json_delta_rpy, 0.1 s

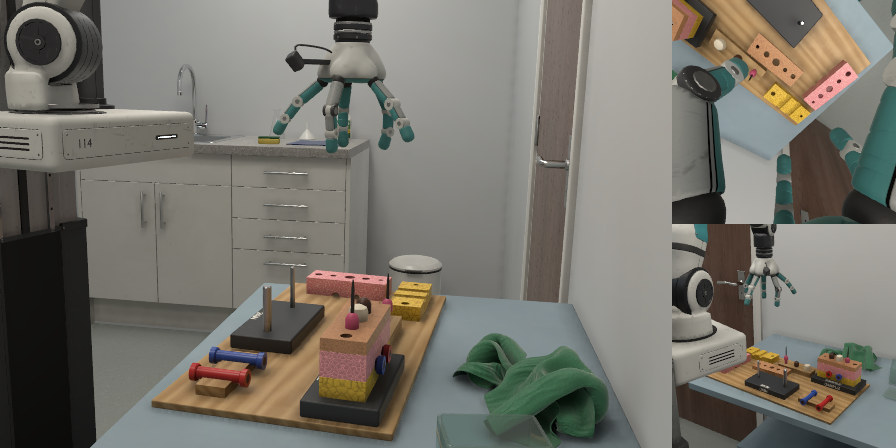R 480 200 1089, 0 0 -100, 0 100 0, 108, tips 0 -64 150, 110 -36 130, 36 49 150, -36 49 150, -110 -36 130. Camera 960 -821 1170, -43 88 -19, 90 45 2

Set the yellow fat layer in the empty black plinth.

{"arm": {"grip": 0.59, "thumb": {"thumb_x": 0.0, "thumb_y": 4.7, "thumb_z": -1.5}, "middle": {"middle_x": -1.4, "middle_y": -1.8, "middle_z": -0.4}, "ring": {"ring_x": 1.4, "ring_y": -1.8, "ring_z": -0.4}}}
